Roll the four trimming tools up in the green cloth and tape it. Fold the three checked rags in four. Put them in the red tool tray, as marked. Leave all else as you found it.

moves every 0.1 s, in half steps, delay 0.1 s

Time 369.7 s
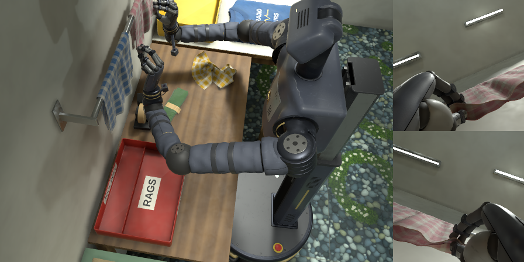C557 R470727527430434473570429492000t515541622i523555625m506556624r490542556l478541552e563773550 L461730477440436548430571507000t516457623i523445625m506446625r490457556l478458551e497750385

Rr500502499 Li500504498
hold
R504498499500500498500 L504500499499500496500t500493498
R508498498498500492500 L508500498498500492500i499504499
R512500498499498484500 L514498497497500486500
R516500499500498480500 L518496496498500480500
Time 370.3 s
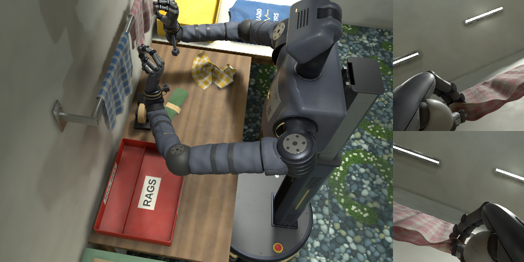C557 R470727527429435473568427493000t515541622i523555625m506556624r490543556l478542551e564773551 L462730477439438549432573507000t516456623i524445625m506445624r490457556l478458551e497750384

R522498498499498474500 L521496494497500474500m500504498
R524498497496498472500 L524496495496500470500i499505498
R524498497498498470500 L525494495498500470500e500500471
R522496498498498470500 L525494495498500470500
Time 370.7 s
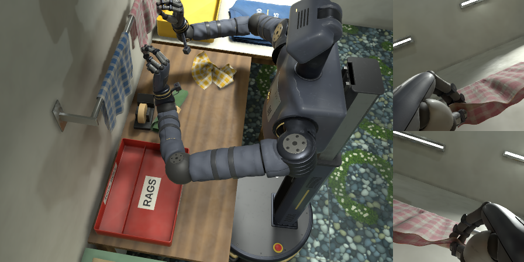C557 R475728526417451473552415495000t515541622i523555625m506556624r490543556l478542551e579767559 L466730476427453550449586505000t516457623i524445625m506445624r490457556l478458551e497751375

R520496498498498470500 L524494497496500470500
R520498498498498470500 L524494495496500470500
R522496498498500470500 L522494496498500472500
R522494498496498472500e539416531 L522494496498500472500
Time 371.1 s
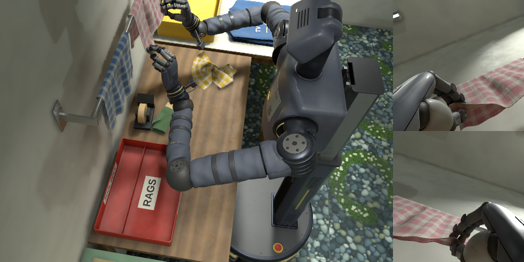C557 R479728526409471472531405497000t515541622i523555625m506555624r490543556l478542551e590755565 L471730475419472551469595502000t516457623i524445625m506445624r490457556l478458551e498753371

R522494498496498472500e529394531 L522494496498500470500
R520494498496498472500e510362529 L520492496496500470500
R515496495497498476500e472320522 L518494496497500476500
R511496492498498478500e451322502 L516494497498500480500
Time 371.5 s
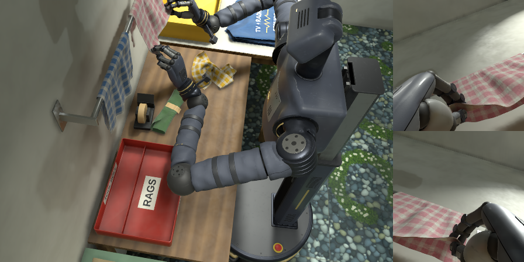C557 R483727526405489471511401500000t515541622i523555625m506555624r490543556l478542551e591725571 L475729474415491551490599500000t516457623i524445625m506445624r490457556l478458551e498754370

R509496496498498480500e463356487 L513496495498500480500
R513492502497500476500e487386478 L515494495497500476500
R519492502498500472500 L520490498498500472500
R523492501498498472500 L522490498498500470500
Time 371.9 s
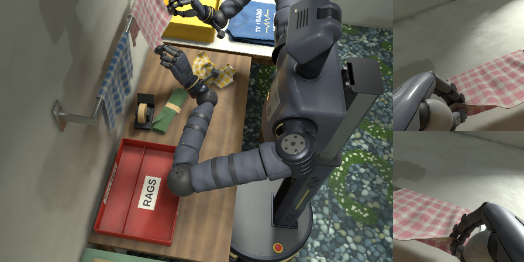C557 R485727524405506470493400502000t515541622i523555625m506555624r490543556l478542551e586697567 L478729473414506551506600499000t516457623i524445625m506445624r490457556l478458551e499755371

R520492500496498470500 L522490498496500470500e497496517
R516494497496498470500 L520490496496500470500e498496519
R516492497498498470500 L520490496498498470500e496496521
R518492498498498470500 L520490496498498470500
